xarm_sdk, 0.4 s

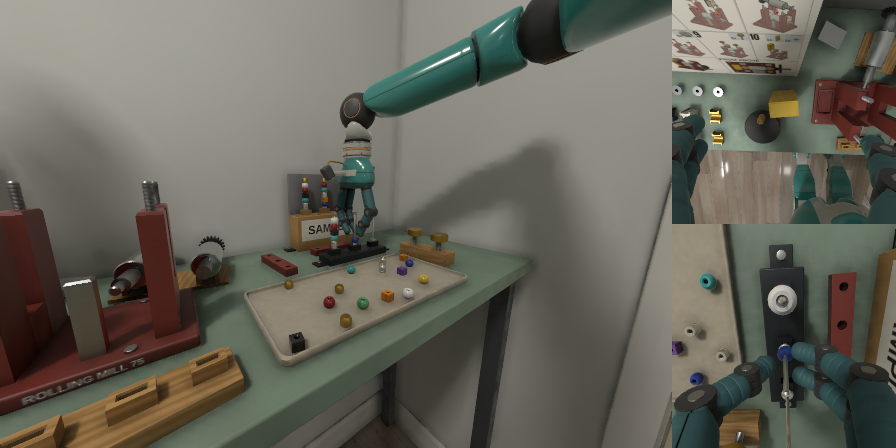R 543 -359 846, 0 0 -100, 100 2 0, 13, tips 0 -16 145, 12 14 147, -12 14 146. L 509 225 1079, 0 0 -100, 0 -100 0, 126, tips 0 75 145, 12 -74 147, -12 -74 147. Base. Head -34 10. Camera 170 -53 944, 81 -55 -18, -56 -83 0
right.set_servo_cartesian([543.1, -359.3, 846.3, 180.0, -0.1, 91.1])
right.set_gripper_position(88)
right.move_thumb(0.0, -15.7, 145.3)
right.move_index(11.5, 14.5, 146.6)
right.move_middle(-11.5, 14.3, 146.4)
left.set_servo_cartesian([509.4, 225.1, 1079.1, 180.0, 0.0, 0.0])
left.set_gripper_position(850)
left.move_thumb(0.0, 75.1, 145.4)
left.move_index(11.5, -74.0, 146.6)
left.move_middle(-11.5, -74.0, 146.6)
base.move(0.0, 0.0, 0.0)
head.move(-34.3, 10.5)

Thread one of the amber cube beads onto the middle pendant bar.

right.set_servo_cartesian([519.6, -375.8, 901.8, 179.9, -0.2, 94.0])
right.move_thumb(0.0, -15.6, 145.3)
right.move_index(11.5, 14.6, 146.6)
right.move_middle(-11.5, 14.5, 146.3)
left.set_servo_cartesian([509.2, 225.3, 1079.2, 180.0, 0.0, 0.0])
